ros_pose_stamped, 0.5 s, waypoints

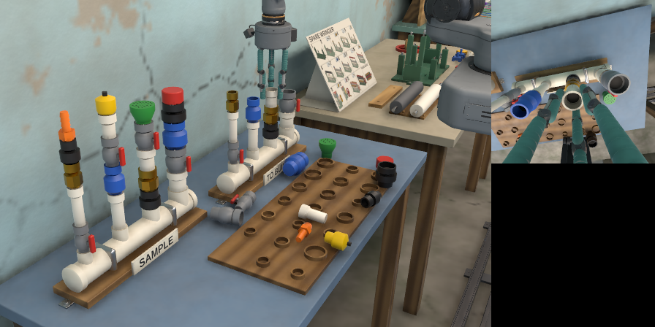R 676 -125 992, 1 0 -100, 52 -85 0, 40. Base. Camera -55 1245 1504, 46 -78 -43, -86 -51 0
pose: {position: {x: 0.6756, y: -0.1250, z: 0.9923}, orientation: {x: 0.963, y: 0.269, z: 0.003, w: 0.002}}
gripper: {position: 0.0403}
base: {forward: 0.0000, left: 0.0000, turn_left: 0.000}

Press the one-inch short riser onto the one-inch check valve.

pose: {position: {x: 0.6779, y: -0.1258, z: 0.9902}, orientation: {x: 0.963, y: 0.269, z: 0.003, w: 0.002}}
gripper: {position: 0.0017}
base: {forward: 0.0000, left: 0.0001, turn_left: 0.000}
